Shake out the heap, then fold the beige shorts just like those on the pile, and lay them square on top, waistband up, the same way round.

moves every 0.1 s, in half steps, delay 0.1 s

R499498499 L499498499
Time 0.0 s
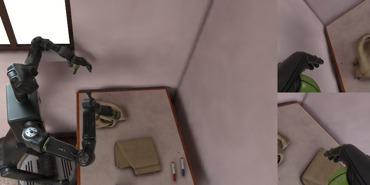C550 R490832466500600500594500534096t515488623i521606624m504606625r487607622l472604602e468816387 L439831560500600500406500465096t515512623i521394624m504394625r487393622l472396602e357807595

B500495496
B498484486
L500496492 B496470474
B495458465
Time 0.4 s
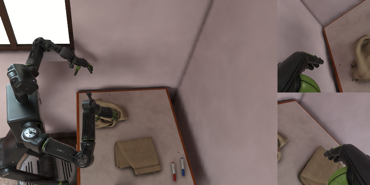C550 R490832460500600499595500531096t515488623i521606624m504606625r487607622l472604602e467816383 L442832555500600499406500467096t515512623i521394624m504394625r487393622l472396602e360807592

B494451459
B494450458
B495456463
B496466472
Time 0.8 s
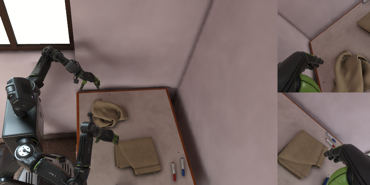C550 R494832420500600500598500519096t515488623i521606624m504606625r487607622l472604602e461816350 L458831520500600501402500479096t515512623i521394624m504394625r487393622l472396602e381807572

B497481483
hold
hold
hold
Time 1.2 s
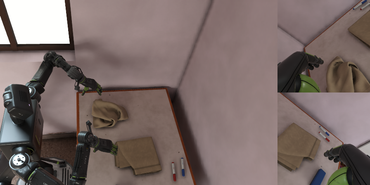C550 R493832409500600500599500515096t515488623i521606624m504606625r487607622l472604602e457816337 L461831511500600501401500483096t515512623i521394624m504394625r487393622l472396602e387807561

hold
hold
hold
hold
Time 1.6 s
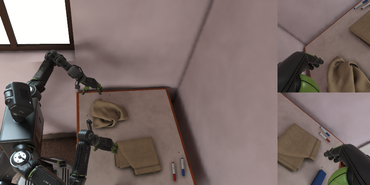C550 R494832410500600500599500515096t515488623i521606624m504606625r487607622l472604602e457816337 L462831511500600500401500483096t515512623i521394624m504394625r487393622l472396602e388807562

hold
hold
hold
B500497500
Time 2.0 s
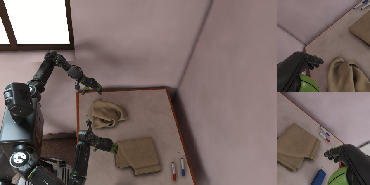C550 R494832410500600500599500515096t515488623i521606624m504606625r487607622l472604602e457816337 L461831512500600500401500483096t515512623i521394624m504394625r487393622l472396602e388807562

B500487500
B500475500
B500470500
B500477500
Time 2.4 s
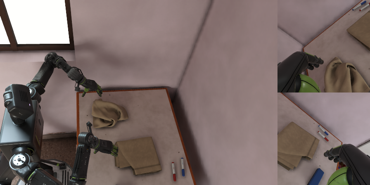C550 R495832404500600499599500515096t515488623i521606624m504606625r487607622l472604602e458816331 L462831505500600500401500483096t515512623i521394624m504394625r487393622l472396602e389807556

hold
hold
hold
hold
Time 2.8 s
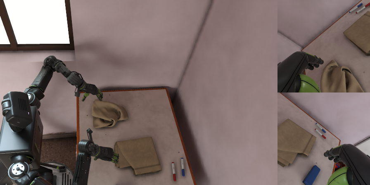C550 R495832398500600500599500515096t515488623i521606624m504606625r487607622l472604602e459816326 L463831499500600501401500483096t515512623i521394624m504394625r487393622l472396602e390807550

hold
hold
hold
hold
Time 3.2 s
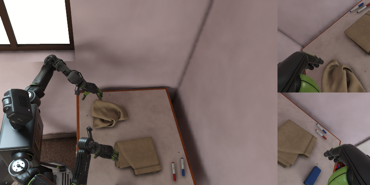C550 R495832398500600500599500515096t515488623i521606624m504606625r487607622l472604602e459816325 L463831500500600500401500483096t515512623i521394624m504394625r487393622l472396602e390807551

hold
hold
L495516520500492500500
L494532535500484500500
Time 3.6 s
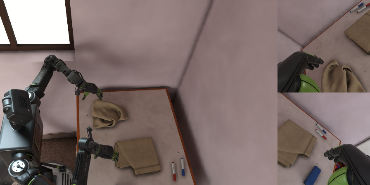C550 R495832399500600500599500515096t515488623i521606624m504606625r487607622l472604602e459816326 L463831501500600500402500483096t515512623i521394624m504394625r487393622l472396602e390807550

L494542544500482500500
L493544548500480500500
L494548552500478500500
L495552554500478500500
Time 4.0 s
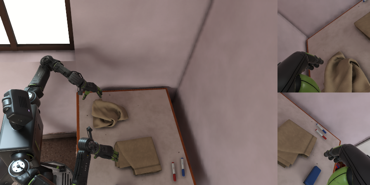C550 R495832398500600500599500515096t515488623i521606624m504606625r487607622l472604602e459816326 L462841511500600500405500468096t515512623i521394624m504394625r487393622l472396602e383811552

L496556557500478500500
L497560558500476500500
L498560557501480499500
L498560557501484499500
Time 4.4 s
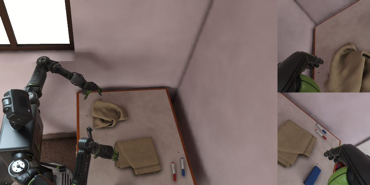C550 R495832399500600500599500515096t515488623i521606624m504606625r487607622l472604602e459816326 L462855524500600499412499453096t515512623i521394624m504394625r487393622l472396602e375814553

L498560554500484500500
L500558550500486500500
L500554547501488499500
L501550542501488499500
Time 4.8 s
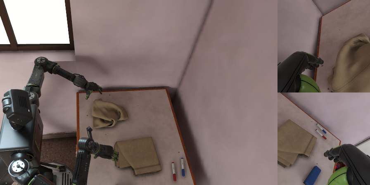C550 R495832399500600500599500515096t515488623i521606624m504606625r487607622l472604602e459816326 L462868537500600499418499443096t515512623i521394624m504394625r487393622l472396602e371816553

L502546538500488500500
L504540534500490500500
L500524520501494499500
L499506504
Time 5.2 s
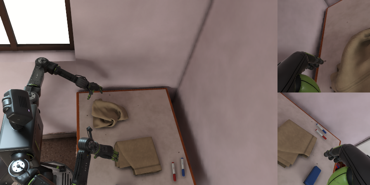C550 R495832399500600500599500515096t515488623i521606624m504606625r487607622l472604602e459816326 L463879545500600499423499437096t515512623i521394624m504394625r487393622l472396602e371818553

hold
hold
hold
hold
L498494496
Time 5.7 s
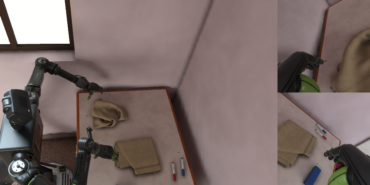C550 R495832399500600500599500515096t515488623i521606624m504606625r487607622l472604602e459816326 L463879545500600500423500437096t515512623i521394624m504394625r487393622l472396602e371818553

hold
hold
L506514503500508500500
L513532510500516500500
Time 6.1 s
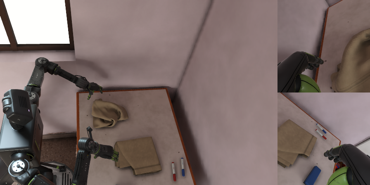C550 R495832399500600500599500515096t515488623i521606624m504606625r487607622l472604602e459816326 L463879545500600500422500437096t515512623i521394624m504394625r487393622l472396602e371818553

L513544512500520500500
L512548511500520500500
L510552507501518499500
L507554504501516499500
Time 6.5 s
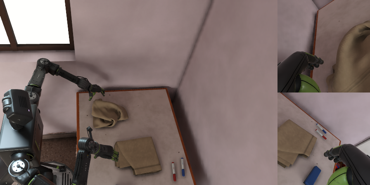C550 R495832399500600500599500515096t515488623i521606624m504606625r487607622l472604602e459816326 L467889548500600500414500449096t515512623i521394624m504394625r487393622l472396602e373819553

L503554503500512500500
L501552501500508500500e520508500
L500548500501506499500e521508498
L501538499501504499500e518508498
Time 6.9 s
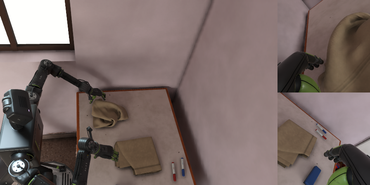C550 R495832399500600500599500515096t515488623i521606624m504606625r487607622l472604602e459816326 L468902549499600500410499457096t515512623i521394624m504394625r487393622l472396602e376821553

L499524499500502500500
hold
hold
L497496497
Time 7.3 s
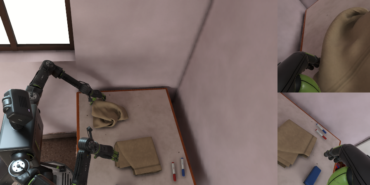C550 R495832399500600500599500515096t515488623i521606624m504606625r487607622l472604602e459816325 L468907549500600500409500459096t515512623i521394624m504394625r487393622l472396602e379823552

Lt500496501i500505501m500505500r500505500l500503502
hold
Li500507501m500505500r500505500l500503502
Lt500493500i500506500m500505500r500505500l500504502
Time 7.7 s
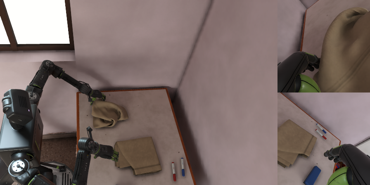C550 R495832399500600500599500515096t515488623i521606624m504606625r487607622l472604602e459816325 L468906549500600500409500458095t515508624i521399625m504398625r488398622l472398604e378823552

Lt500494500i500505500m500505500r500505500
L499496499t500495500i500504500m500505500r500505500l500503501
Lt500495500i500505500m500505500r500505500
Lt500494500m500505500r500505500
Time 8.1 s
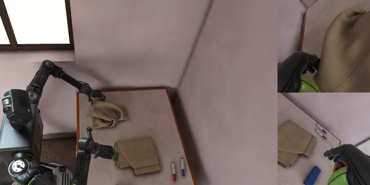C550 R495832399500600500599500515096t515488623i521606624m504606625r487607622l472604602e459816325 L468906549500600500409500458082t515502624i521406625m504404625r488404622l472403606e378823552

Lt500494500i500504500m500505500r500505500l501509504
L499498499t500494500i500505500m500505500r500505500l501515504
Lt500494500m500505500r500505500l501513503
Lt500494500i500505500m500505500r500505500l500506500
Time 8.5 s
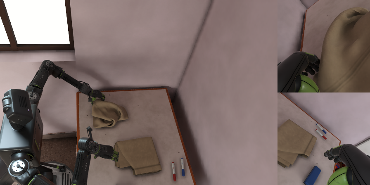C550 R495832399500600500599500515096t515488623i521606624m504606625r487607622l472604602e459816325 L468906549500600500409500458069t515495624i521412625m504410625r488410622l473414610e378823552

Lt500495500i500505500m500505500r500505500l500503499
Lt500495500i500505500m500505500r500505500l500504500
Lt500495500i500505500m500505500r500505500l500505500
Li500505500m500505500r500505500l500506500
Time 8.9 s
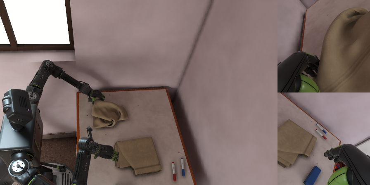C550 R495832399500600500599500515096t515488623i521606624m504606625r487607622l472604602e459816325 L468906549500600500409500458057t515489624i521418625m504416625r488416622l473420609e378823552

Lt500496500i500505500m500505500r500505500
Lt500496500i500505500m500505500r500505500l500505500
Lt500496500i500505500m500505500r500505500l500505500
Lt500496500i500505500m500505500r500505500l500505500
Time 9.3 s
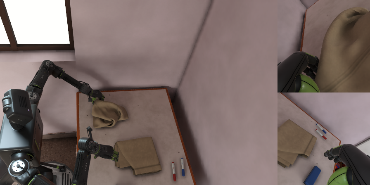C550 R495832399500600500599500515096t515488623i521606624m504606625r487607622l472604602e459816325 L468906549500600500409500458047t515485624i521424626m504422625r488422622l473426609e378823552

Lt500496500i500505500m500505500r500505500l500505500
Lt499496500i500505500m500505500r500505500l500505500
Lt499496500i500506500m500505500r500505500l500505500
Lt500495500i500506500m500505500r500505500l500505500
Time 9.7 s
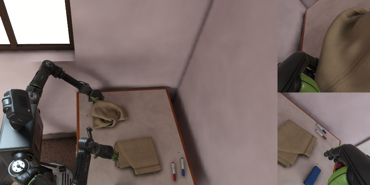C550 R495832399500600500599500515096t515488623i521606624m504606625r487607622l472604602e459816325 L468906549500600500409500458038t515481624i521429626m504427626r488429622l473433609e378823552

Lt500495500i500506500m500506500r500505500l500505500
Lt500495500i500506500m500506500r500505500l500505500
Lt500495500i500506500m500506500r500505500l500505500
Lt500494500i500507500m500506500r500505500l500505500
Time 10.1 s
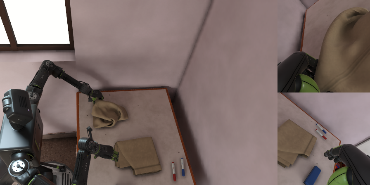C550 R495832399500600500599500515096t515488623i521606624m504606625r487607622l472604602e459816325 L468906549500600500409500458027t515476625i521436626m504433626r488435622l472439609e378823552

Lt500494500i500507500m500506500r500505500l500505500
Lt500494500i500507499m500507499r500505500l500505500
Lt500494500i500508499m500507499r500505500l500505500
Lt500494499i500507499m500507499r500505500l500505500
